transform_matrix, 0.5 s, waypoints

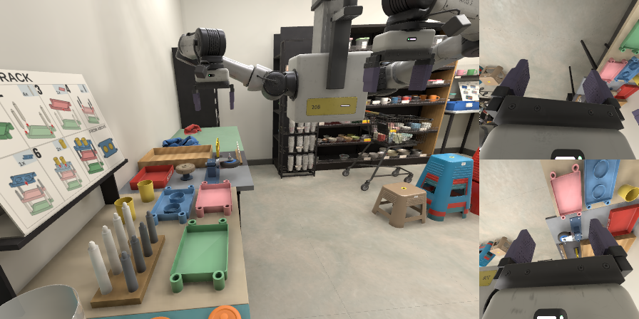R 334 -461 1216, 0 0 -100, 0 -100 0, 94. L 516 -42 1260, 0 0 -100, 0 -100 0, 94. Base. Camera 1023 -386 1280, -94 -1 -33, 1 100 -4
right matrix: 1.000 0.000 0.001 0.334 0.000 -1.000 -0.001 -0.461 0.001 0.001 -1.000 1.216; gripper: 0.094
left matrix: 1.000 0.000 0.000 0.516 0.000 -1.000 0.000 -0.042 0.000 0.000 -1.000 1.260; gripper: 0.094
base: 0.000 0.000 0.000

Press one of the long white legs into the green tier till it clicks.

right matrix: 1.000 0.001 -0.001 0.334 0.001 -1.000 0.000 -0.462 -0.001 0.000 -1.000 1.217
left matrix: 1.000 0.000 -0.001 0.516 0.000 -1.000 0.000 -0.043 -0.001 0.000 -1.000 1.261
base: 0.005 -0.073 -0.215
